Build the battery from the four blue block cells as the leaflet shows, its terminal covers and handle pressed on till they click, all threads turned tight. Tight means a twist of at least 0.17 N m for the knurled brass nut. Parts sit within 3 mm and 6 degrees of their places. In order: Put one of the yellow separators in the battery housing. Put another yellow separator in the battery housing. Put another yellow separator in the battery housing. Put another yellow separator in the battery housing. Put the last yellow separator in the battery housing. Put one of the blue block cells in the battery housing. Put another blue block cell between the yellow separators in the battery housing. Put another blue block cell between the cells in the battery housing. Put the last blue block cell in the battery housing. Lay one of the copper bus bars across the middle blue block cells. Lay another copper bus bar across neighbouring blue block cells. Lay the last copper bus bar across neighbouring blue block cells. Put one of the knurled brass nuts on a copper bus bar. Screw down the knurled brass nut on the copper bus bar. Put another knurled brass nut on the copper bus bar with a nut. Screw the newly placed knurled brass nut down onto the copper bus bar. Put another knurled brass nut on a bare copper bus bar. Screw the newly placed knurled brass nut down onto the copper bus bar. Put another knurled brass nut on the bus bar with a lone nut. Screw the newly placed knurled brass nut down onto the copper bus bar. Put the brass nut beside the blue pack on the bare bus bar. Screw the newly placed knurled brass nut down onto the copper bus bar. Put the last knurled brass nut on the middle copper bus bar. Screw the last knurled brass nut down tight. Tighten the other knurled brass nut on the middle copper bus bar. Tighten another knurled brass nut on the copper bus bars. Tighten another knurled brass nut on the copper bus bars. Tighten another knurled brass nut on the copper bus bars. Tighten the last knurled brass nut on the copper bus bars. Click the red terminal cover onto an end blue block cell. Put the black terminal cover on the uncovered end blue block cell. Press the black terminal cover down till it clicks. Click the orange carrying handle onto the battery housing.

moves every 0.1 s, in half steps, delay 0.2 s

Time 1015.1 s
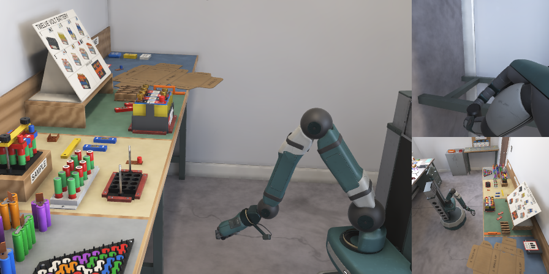C522 R525752625479578560406501467007t515530624i516560625m507545565e591626596

R500458500e499458501
R500458500e499458501
R500458500e499458501
R500454500e501456499
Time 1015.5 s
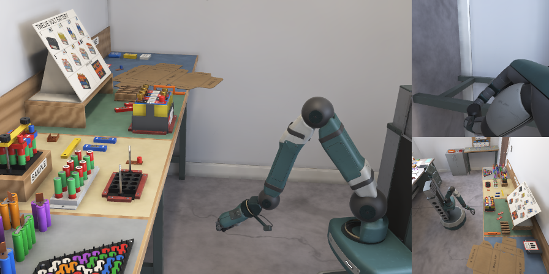C522 R525743625479578560406501467007t515530624i516560625m507545565e591617596

R500456500e500458500
R500456500e500456500
R500458500e499458501
R500456500e500456500
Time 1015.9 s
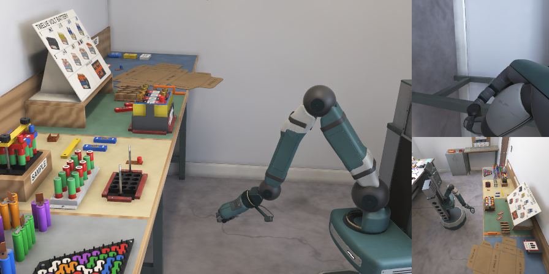C522 R525733625479578560406501467007t515530624i516560625m507545565e591608596

R500456500e500456500
R500456500e500456500
R500456500e500456500
R500458500e499458501
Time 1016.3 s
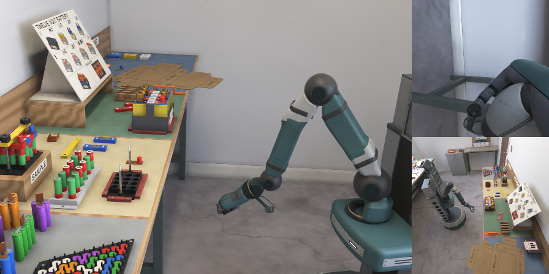C522 R525724625479578560406501467007t515530624i516560625m507545565e591599596

R500456500e500458500
R500456500e500458500
R500458500e500458500
R500460500e497460500
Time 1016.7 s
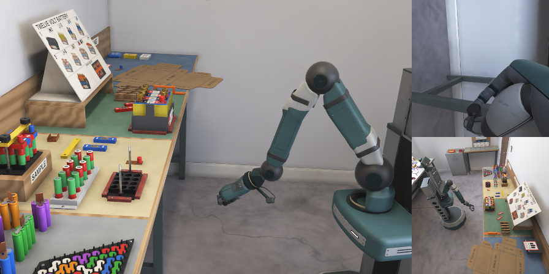C522 R525714625479578560406501467007t515530624i516560625m507545565e591589596

R500458500e499458501
R500456500e499456501
R500460500e496458502
R500466500e492462503
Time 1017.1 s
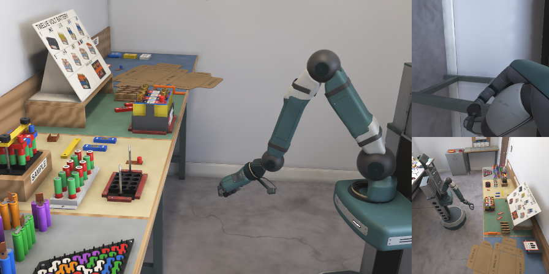C522 R525707625479578560406501467007t515530624i516560625m507545565e591580596

R500472500e492470503
R500480500e496478502
R500488500e500488500
Rt501504499
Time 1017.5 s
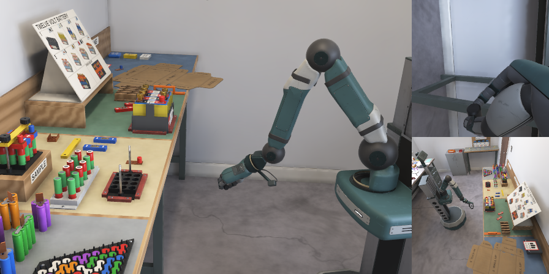C522 R525699625479578560406501467007t515530624i516560625m507545565e589573596

hold
R500498500
hold
hold
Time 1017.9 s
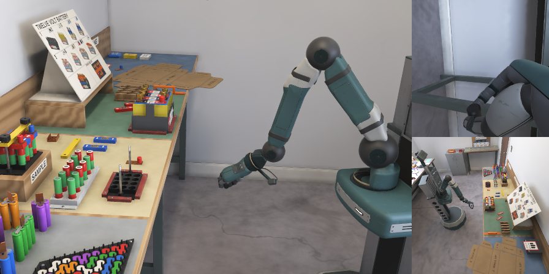C522 R525698625479578560406501467007t516530624i516560625m507545565e589571596

R500498500
R500494500
R500488500e500488500
R500480500e497480500
R500474500e496474502
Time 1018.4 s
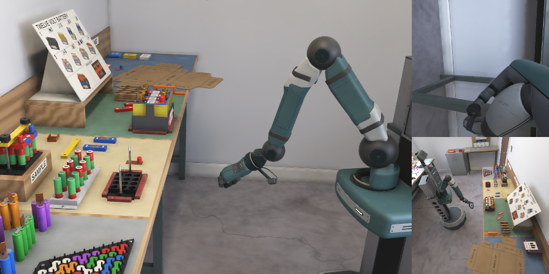C522 R525697625479578560406501467007t516530624i516560625m507545565e590571596

R500468500e499468501
R500460500e500460500
R500454500e503456500
R500448500e508452497
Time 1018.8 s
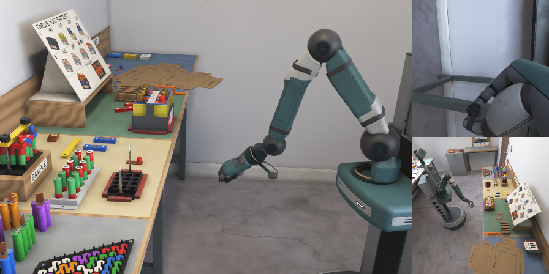C522 R525691625479578560406501467007t516530624i516560625m507545565e589565596

R500448500e508452497
R500452500e504454498
R500456500e501456499
R500456500e500458500
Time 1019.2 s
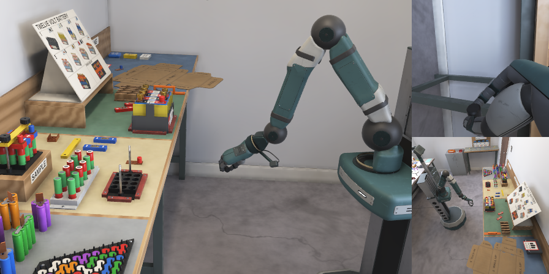C522 R525680625479578560406501467007t516530624i516560625m507545565e591555596

R500456500e500456500
R500456500e500456500
R500458500e499458501
R500456500e500458500
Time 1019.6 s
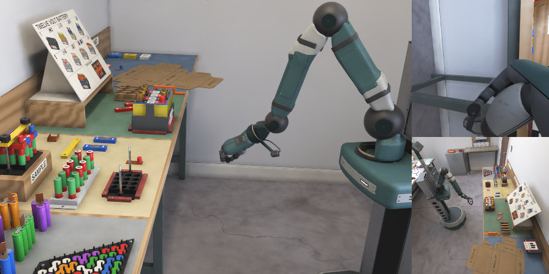C522 R525672625479578560406501467007t516530624i516560625m507545565e591546596

R500458500e499458501
R500456500e500456500
R500458500e499458501
R500458500e499458501
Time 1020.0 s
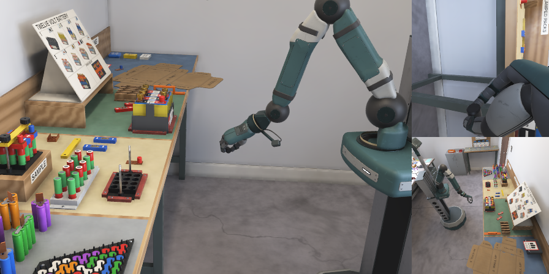C522 R525662625479578560406501467007t516530624i516560625m507545565e591537596

R500456500e500456500
R500456500e500458500
R500454500e501456499
R500456500e500458500
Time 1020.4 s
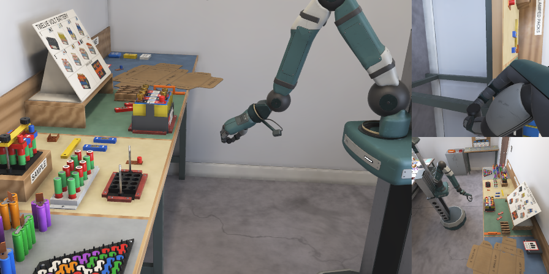C522 R525653625479578560406501467007t516530624i516560625m507545565e591528596

R500460500e499460501
R500462500e497460500
R500458500e500458500
R500454500e503456500
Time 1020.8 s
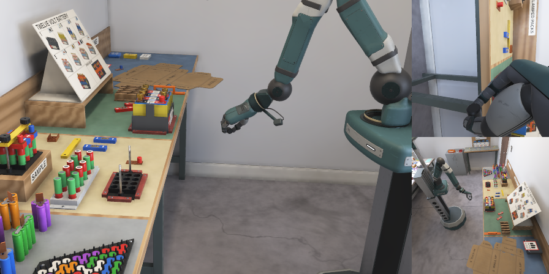C522 R525645625479578560406501467007t516530624i516560625m507545565e591519596

R500456500e500458500
R500458500e499458501
R500458500e499458501
R500454500e500456500
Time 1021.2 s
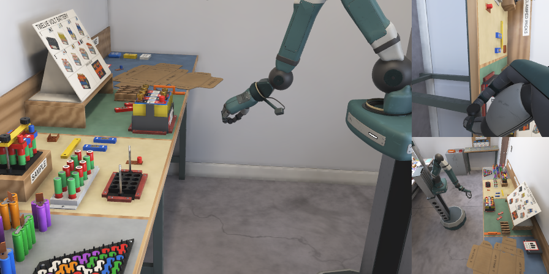C522 R525635625479578560406501467007t516530624i516560625m507545565e591510596

R500454500e500454500
R500456500e500456500
R500458500e500458500
R500458500e500458500
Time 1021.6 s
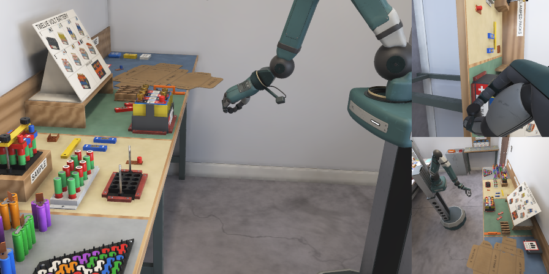C522 R525626625479578560406501467007t516530624i516560625m507545565e591501596

R500458500e499458501
R500458500e499458501
R500460500e496460502
R500466500e492462503
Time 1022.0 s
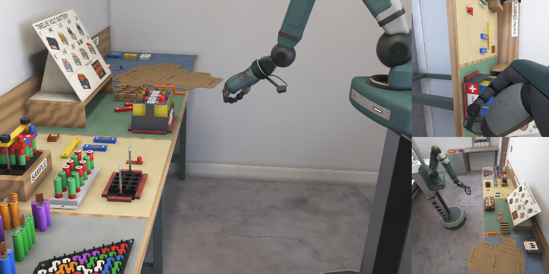C522 R525618625479578560406501467007t516530624i516560625m507545565e591492596

R500474500e492470503
R500480500e496480502
R500488500e500488500
hold
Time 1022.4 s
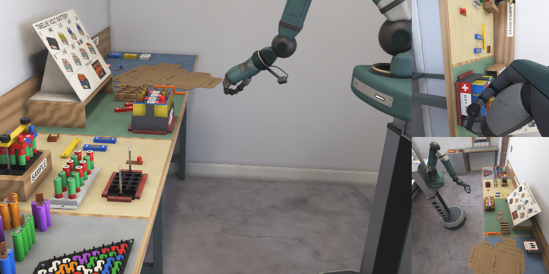C522 R525610625479578560406501467007t516530624i516560625m507545565e589484596

hold
hold
B501500498
B503500494
B505500487
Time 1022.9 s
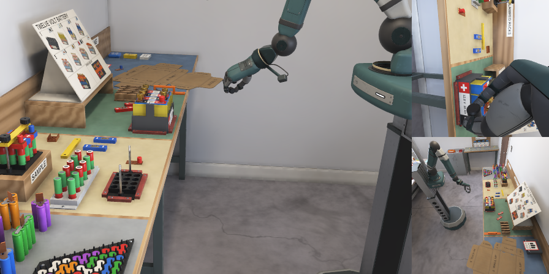C522 R525609625479578560406501467007t516530624i516560625m507545565e589483596

B507500480
B510500473
R501500501 B512500467
B515499461
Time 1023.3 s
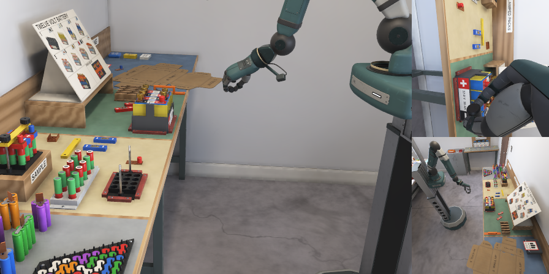C522 R525609629481578560405501470007t516530624i516560625m507545565e588483598

B517499455
B519499450
B521499446
R500498503 B523499441
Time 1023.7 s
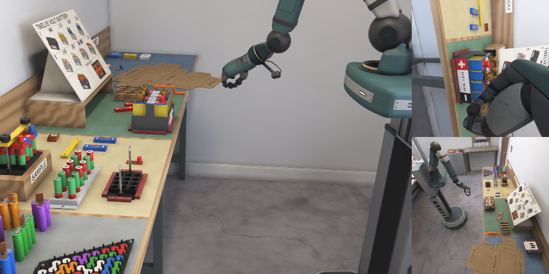C522 R525609642488577562402501481007t516530624i516560625m507545565e584483604

B524498436
B526498430
B527498428
B529498425
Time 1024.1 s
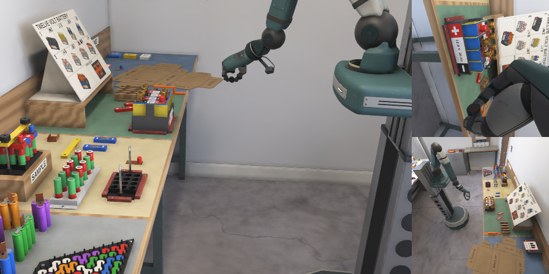C522 R527609659498577563400501495007t516530624i516560625m507545565e580482614

B530498421
R501500501 B532497418
B532497416
B533497415
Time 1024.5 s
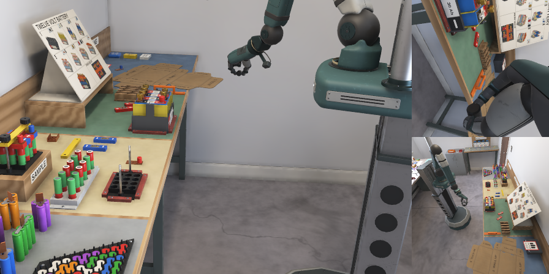C522 R537609686513577562402501520007t516530624i516560625m507545565e577482628

B532497415
B533497414
B533497413
B534497413
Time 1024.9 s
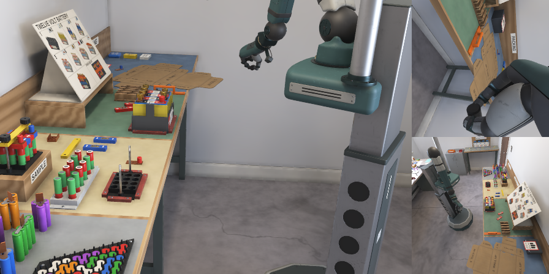C522 R553609711528577557410501544007t516530624i516560625m507545565e578482644

B533497413
B533497415
B532497417
B531497418
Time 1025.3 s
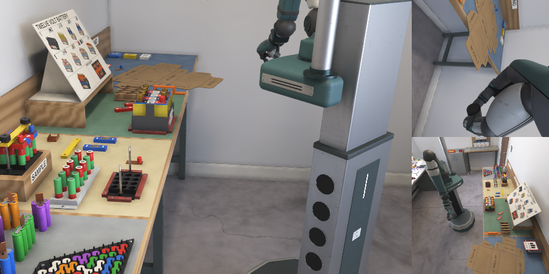C522 R576609731542577547424501565007t516530624i516560625m507545565e582482660

B529497422
B529497425
B528497428
B526498432
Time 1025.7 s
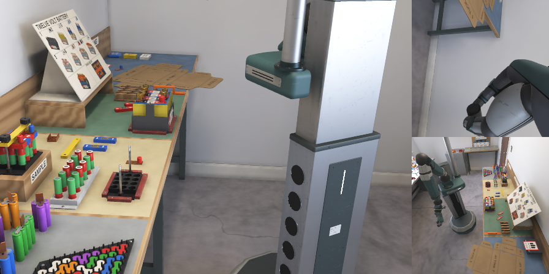C522 R601609744552577536442501582007t516530624i516560625m507545565e590482674

B524498437
B523498440
R500500500 B521498444
B519498450
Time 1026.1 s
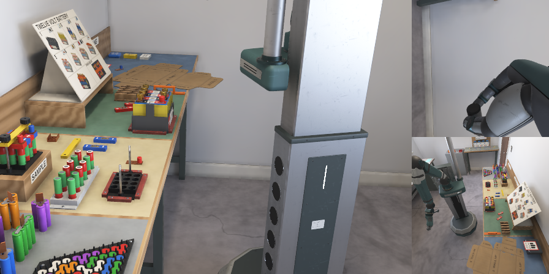C522 R624609750558577524460501592007t516530624i516560625m507545565e599482684

B517498455
B515498461
B513499467
R500500500 B510499474
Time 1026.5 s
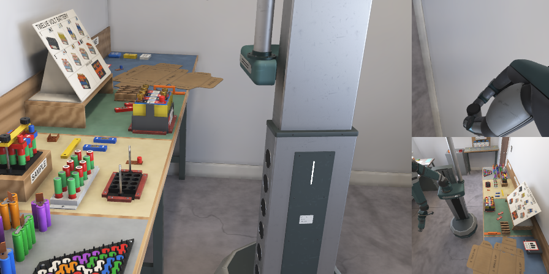C522 R642609751561577515475501597007t516530624i516560625m507545565e607483690

R499500499 B508499478
B505499483
R497500500 B503499490
hold
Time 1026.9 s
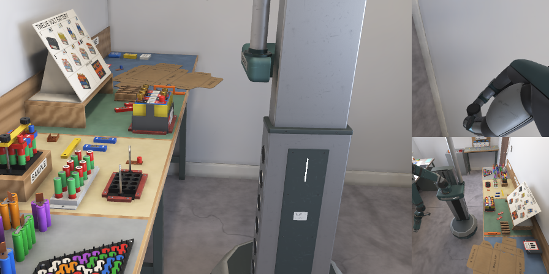C522 R651609751562577510483501599007t516530624i516560625m507545565e612483692

R500498500
hold
hold
hold
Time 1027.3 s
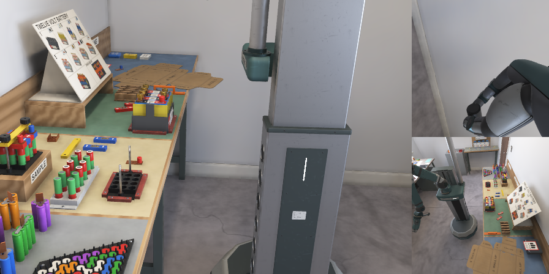C522 R652609751562578509484501599007t516530624i516560625m507545565e612483693

hold
R492500506501500501500 B500500500
R482500511503498503500
R474500517503498506500
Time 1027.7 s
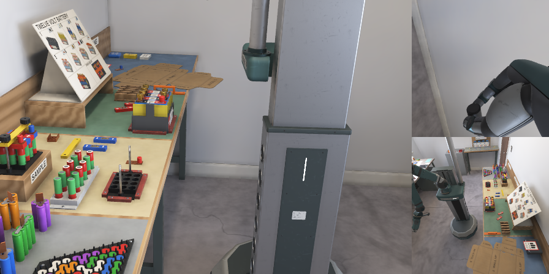C522 R653609751562578509484501599007t516530624i516560625m507545565e612482693

R465498522504498507500
R449498532506496511500
R428498539510496515500
R410498544511494518500
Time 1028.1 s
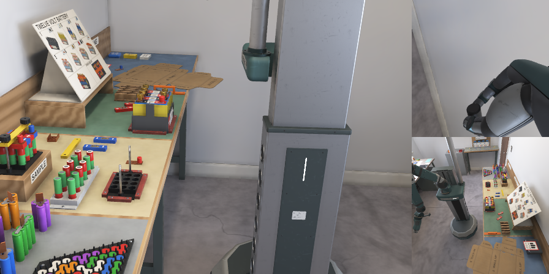C522 R649609753560579511483498599007t516530624i516560625m507545565e610482694

R394498546511492521500t501505499
R388498544511492524500t501506498i501494498m500500499
R385498538509494525500t500508498i501492498
R381498534508492527500t500509498i501491497
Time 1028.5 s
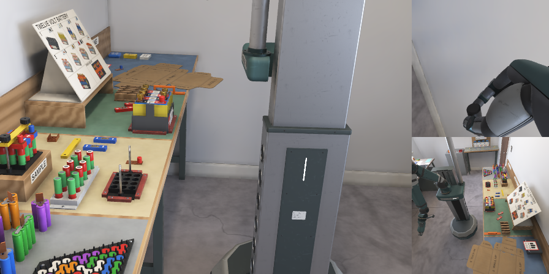C522 R630609763549585520480489597007t516530624i516560625m507545565e603482697

R379498527507492525500t501510498i502490497m500500499
R378498520507492525500t501511497i502489496
R377500514505492527500
R376500507505492527500t501512497i502488496
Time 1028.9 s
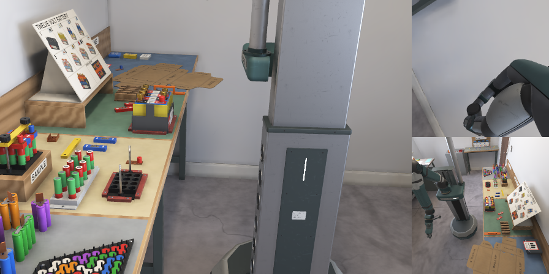C522 R606609770532591527478480595006t516531624i516559625m507545564e594482699

R376500502502492527500
R375498493502492527500
R376498489500492527500
R378498482500492527500
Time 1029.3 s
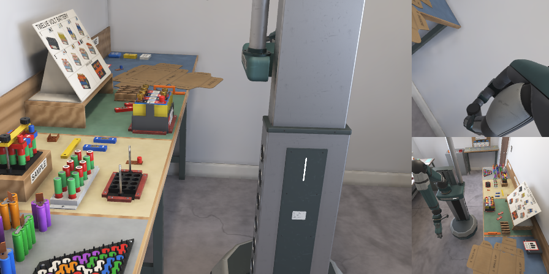C522 R584609772516594531478473594006t516531624i516559625m507545563e585483701

R379500475497492527500
R380500467497490527500
R380500462494490527500
R384500455492490526500
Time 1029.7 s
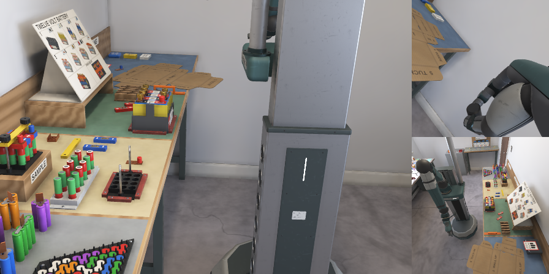C522 R555609768494595530478469593006t516531624i516560625m507545563e575483700

R386500449492490526500
R389500443491490527500
R392500440490490526500
R394500434488490524500
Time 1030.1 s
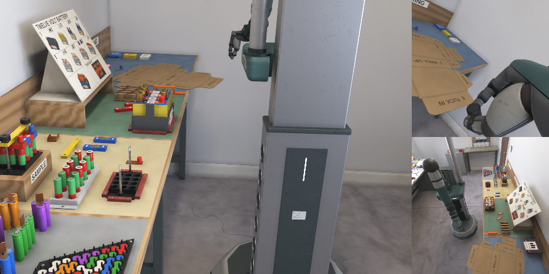C522 R531609759474594525477469592006t516531624i516560625m507545563e565484698

R398500427487490526500
R404500421485490525500
R407502418484490523500
R409502413482488522500
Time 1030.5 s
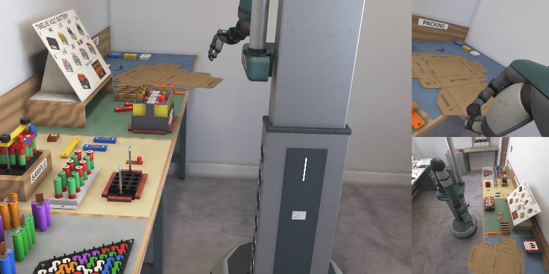C522 R509608746457589515476473593006t516531624i516560625m507545563e555486694

R415500407482488522500
R423500401484488520500
R428502395482486519500
R435502391481486518500
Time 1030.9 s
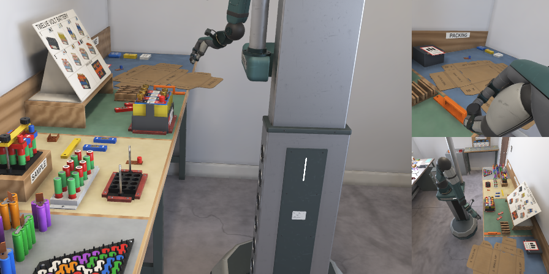C522 R490609728443582501473480594006t516531624i516560625m507545563e545487688

R444502385482484516500
R456502380484482515500
R466504378485482513500
R476504385486482512500t502512497i501488496m500500499
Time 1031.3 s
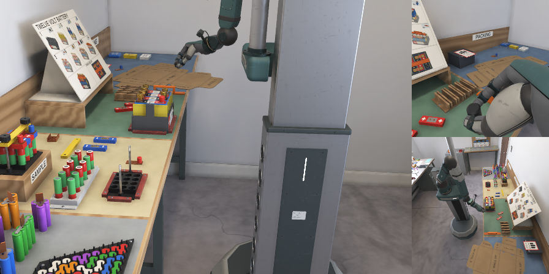C522 R477609705434573485466488593006t516531624i516560625m507545563e537489680

R485504399489484509500
R493502420490486507500
R495502441493490504500
R497502468t501507498i501492498
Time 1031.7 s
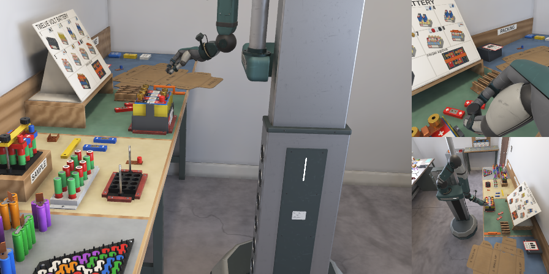C522 R471609682431566470455494589006t516531624i516560625m507545563e530491670

R499500486499498501500t501504499i501495499m500500501
hold
Rm500500502
hold
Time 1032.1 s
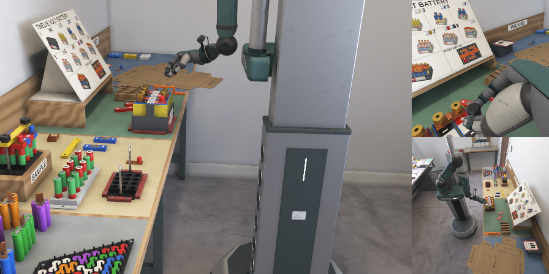C522 R471609674431563465451496587007t517531624i516560626m507545563e528492667

hold
R499514501501500499500
R497528500501498499500
R496540499503498497500
